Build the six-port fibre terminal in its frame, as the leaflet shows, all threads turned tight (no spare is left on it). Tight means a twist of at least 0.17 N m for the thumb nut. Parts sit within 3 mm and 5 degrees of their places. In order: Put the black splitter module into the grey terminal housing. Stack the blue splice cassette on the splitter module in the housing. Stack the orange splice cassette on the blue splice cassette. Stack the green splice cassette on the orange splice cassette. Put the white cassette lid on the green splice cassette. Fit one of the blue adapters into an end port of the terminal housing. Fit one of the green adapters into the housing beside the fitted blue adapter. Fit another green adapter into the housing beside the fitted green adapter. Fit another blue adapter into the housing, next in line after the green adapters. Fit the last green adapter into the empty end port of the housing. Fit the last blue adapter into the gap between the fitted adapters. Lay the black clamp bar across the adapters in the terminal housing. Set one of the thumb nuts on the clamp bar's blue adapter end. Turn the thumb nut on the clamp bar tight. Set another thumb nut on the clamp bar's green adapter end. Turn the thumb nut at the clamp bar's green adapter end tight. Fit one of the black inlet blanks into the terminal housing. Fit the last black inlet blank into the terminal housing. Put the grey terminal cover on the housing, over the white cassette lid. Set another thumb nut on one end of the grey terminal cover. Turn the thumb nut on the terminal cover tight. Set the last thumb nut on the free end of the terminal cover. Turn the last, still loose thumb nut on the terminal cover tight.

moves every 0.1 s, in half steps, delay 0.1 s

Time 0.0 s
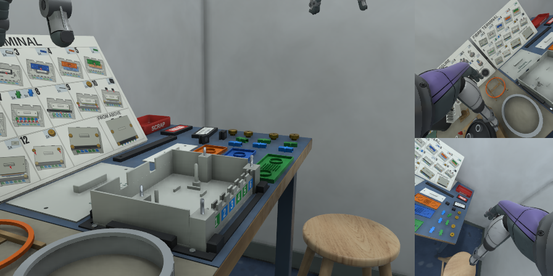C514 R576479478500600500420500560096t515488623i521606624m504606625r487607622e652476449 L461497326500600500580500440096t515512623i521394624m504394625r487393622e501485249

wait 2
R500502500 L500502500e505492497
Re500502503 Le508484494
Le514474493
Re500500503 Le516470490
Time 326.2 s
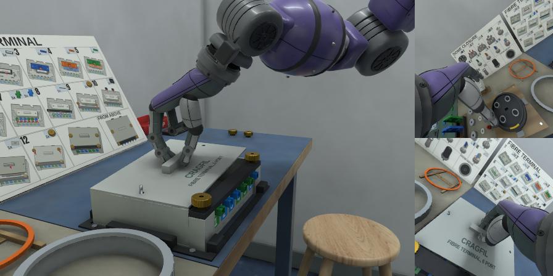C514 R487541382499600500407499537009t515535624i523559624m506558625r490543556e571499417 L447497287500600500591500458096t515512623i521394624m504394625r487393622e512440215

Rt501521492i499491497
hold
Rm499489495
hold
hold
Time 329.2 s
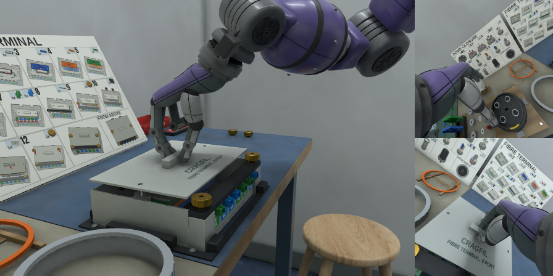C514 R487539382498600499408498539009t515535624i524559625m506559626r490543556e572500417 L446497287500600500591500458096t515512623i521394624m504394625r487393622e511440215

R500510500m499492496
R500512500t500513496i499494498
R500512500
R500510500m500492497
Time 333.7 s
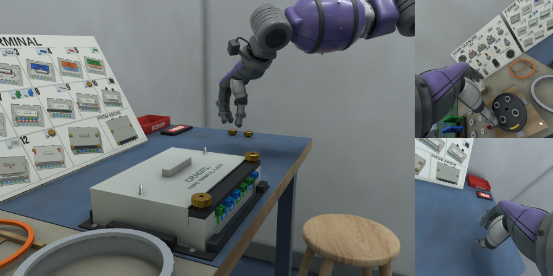C514 R514541454499600500455500589029t515525624i524569625m507569625r490540566e600482436 L446497287500600500591500458096t515512623i521394624m504394625r487393622e511440215

R542516610500532500500
R541518608500530500500
R540526603501530498500
R529532575501522498500
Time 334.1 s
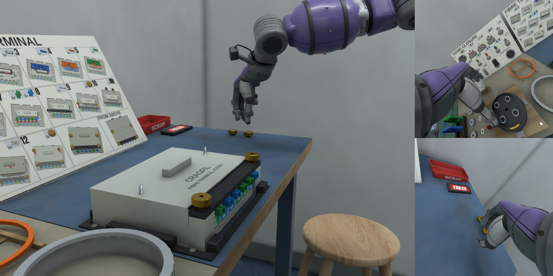C514 R522545477500600499476501597029t515525624i524569625m507569625r490540566e601479437 L446497287500600500591500458096t515512623i521394624m504394625r487393622e512440215

R517538542500514500500
R506526518502506501500
hold
hold
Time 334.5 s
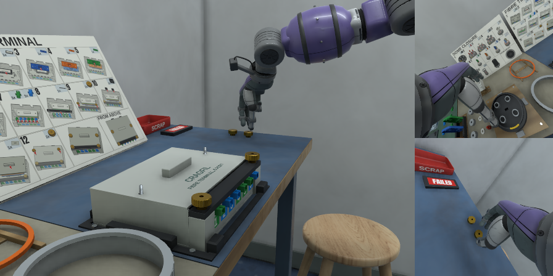C514 R525551485500600500485500599029t515525624i524569625m507569625r490540566e598482436 L446497287500600500591500458096t515512623i521394624m504394625r487393622e511440215

hold
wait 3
R498502499
R498504499
R498506499
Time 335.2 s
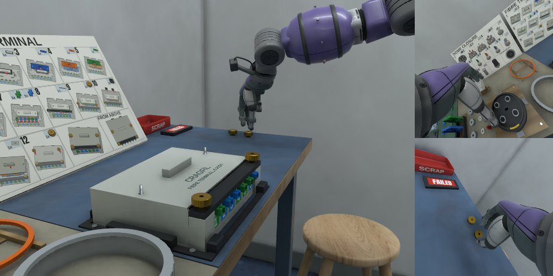C514 R525551485500600500485500599029t515525624i524569625m507569625r490540566e598482436 L446497287500600500591500458096t515512623i521394624m504394625r487393622e511440215

R500510500
R500512500
R500512500
R500512500
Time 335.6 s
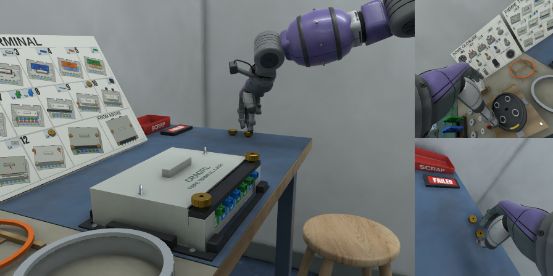C514 R525552485500600500484500599029t515525624i524569625m507569625r490540566e598483435 L446497287500600500591500458096t515512623i521394624m504394625r487393622e511440215

R500512500
R500512500
R500512500
R500512500
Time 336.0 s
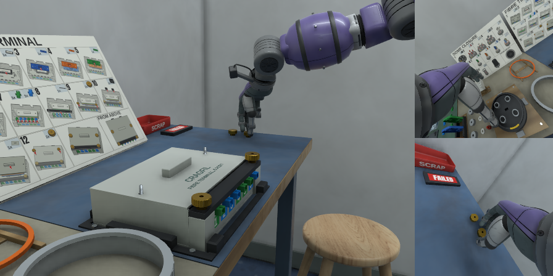C514 R525555485500600500484500599029t515525624i524569625m507569625r490540566e597484435 L446497287500600500591500458096t515512623i521394624m504394625r487393622e511440215

R500510500
hold
R501504498
hold
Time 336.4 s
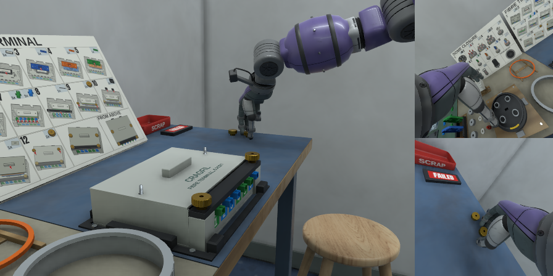C514 R525557485500600500485500599029t515525624i524569625m507569625r490540566e596485434 L446497287500600500591500458096t515512623i521394624m504394625r487393622e511440215

R500500500
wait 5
Rt500501500i500501500
Rt500505500i500497500m500496500
hold
Rt500505500i500497500m500496500
Rt500504500i500496500m500495500
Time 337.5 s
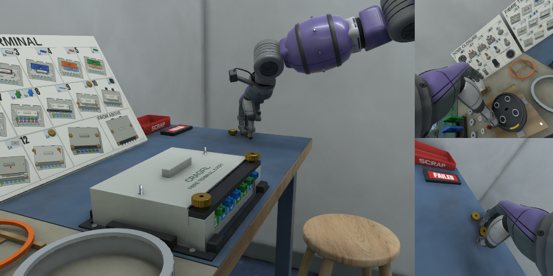C514 R525557485500600500485500599023t515528624i524567625m507566625r490540566e596485434 L446497287500600500591500458096t515512623i521394624m504394625r487393622e511440215

Rt500504500
Rt500504500i500496500m499500500
Rt500500499i500496501m500501500
hold
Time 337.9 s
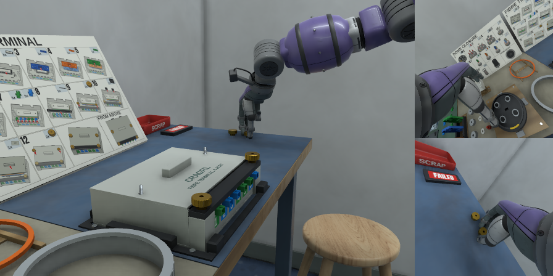C514 R525557485500600500484500599018t515530625i524562625m506564626r490540566e596485434 L446497287500600500591500458096t515512623i521394624m504394625r487393622e512440215

Rt500502500i499500500m500499500
Rt501508499i499499499m500497499r500500499
Rt501512497i499497498m500495498r500500497
Rt501512497i499495498
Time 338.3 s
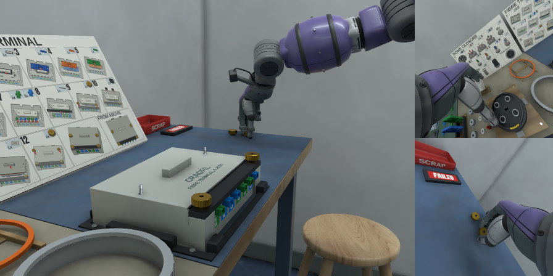C514 R525557485500600500485500599017t515531625i524561626m506564625r490540566e596485434 L446497287500600500591500458096t515512623i521394624m504394625r487393622e511440215

R500490500m499495498r500500497
R500476500m499494498r500500497
R498464496500494500500
R495458488500484500500t500511497r500501497
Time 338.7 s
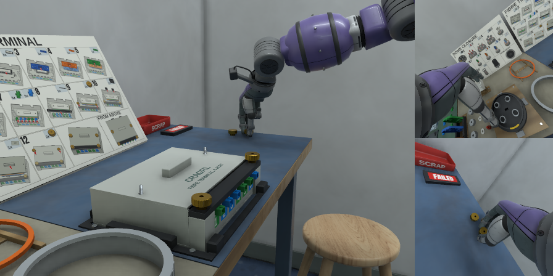C514 R525555485500600500485500599015t515533624i524561625m506564625r490540562e597484435 L446497287500600500591500458096t515512623i521394624m504394625r487393622e511440215

R492462481500474500500
R492472475500466500500r500501497
R492482472500462500500
R488486470500460500500
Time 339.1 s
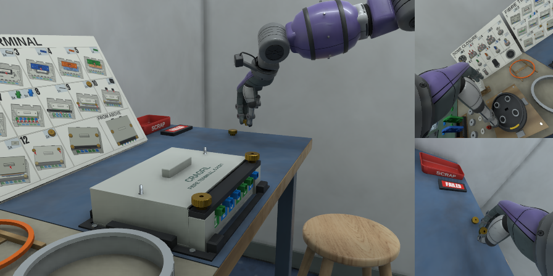C514 R524547481500600500469500595015t515533624i523561625m506564625r490541558e602479437 L446497287500600500591500458096t515512623i521394624m504394625r487393622e512440215

R488488470497460500500r500501498
R488488470499460502500
R488490470500462500500
R490492468500460500500
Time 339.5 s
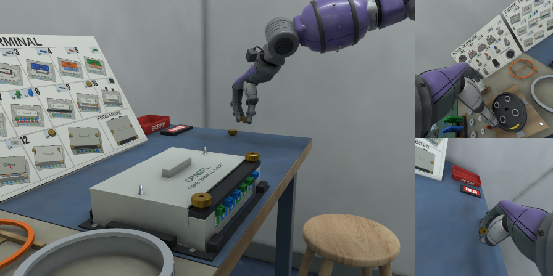C514 R522545475500600500444500583015t515533624i523561625m506564625r490542556e606474439 L446497287500600500591500458096t515512623i521394624m504394625r487393622e512440215

R490492468500460500500
R490492468500460500500
R490494468498462499500
R488494467497462500500
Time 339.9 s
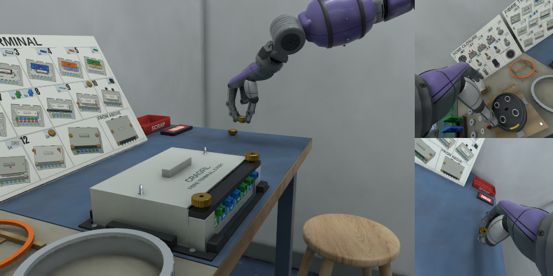C514 R520543469500600501423499564015t515533624i523561625m506564625r490542556e609470440 L446497287500600500591500458096t515512623i521394624m504394625r487393622e512440215

R488494467499460502500
R487494469500460500500
R487494469500460500500
R487494469500462500500
